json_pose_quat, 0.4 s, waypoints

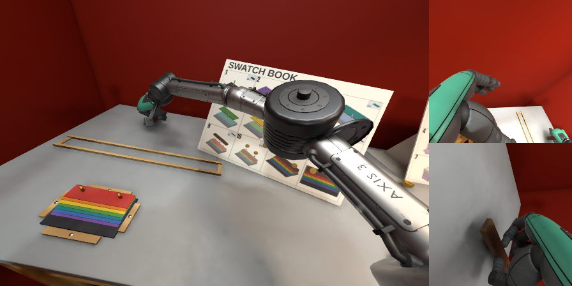R 824 -15 24, 52 -32 -79, 52 86 -1, 8, tips 18 30 106, 18 63 108, 6 43 69, -10 40 61, -21 40 55. L 238 329 386, 80 -49 -36, -48 -87 10, 96, tips 15 12 123, 21 -106 124, 4 -106 125, -13 -107 122, -28 -104 102. Base. Head -20 14. Camera 259 -32 304, 75 -33 -57, -32 -94 13
{"right": {"position": [0.824, -0.015, 0.024], "rotation": [0.308, 0.253, 0.912, -0.090], "gripper": 0.008, "thumb": [0.018, 0.030, 0.106], "index": [0.018, 0.063, 0.108], "middle": [0.006, 0.043, 0.069], "ring": [-0.010, 0.040, 0.061], "little": [-0.021, 0.040, 0.055]}, "left": {"position": [0.238, 0.329, 0.386], "rotation": [0.183, 0.806, -0.179, 0.534], "gripper": 0.096, "thumb": [0.015, 0.012, 0.123], "index": [0.021, -0.106, 0.124], "middle": [0.004, -0.106, 0.125], "ring": [-0.013, -0.107, 0.122], "little": [-0.028, -0.104, 0.102]}, "base": [0.000, 0.000, 0.000], "head": [-0.350, 0.250]}

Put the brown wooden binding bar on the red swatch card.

{"right": {"position": [0.815, -0.012, 0.034], "rotation": [0.308, 0.253, 0.913, -0.090], "gripper": 0.005, "thumb": [0.018, 0.032, 0.105], "index": [0.018, 0.060, 0.107], "middle": [0.006, 0.044, 0.067], "ring": [-0.010, 0.041, 0.060], "little": [-0.021, 0.040, 0.054]}, "left": {"position": [0.238, 0.328, 0.386]}, "head": [-0.348, 0.250]}
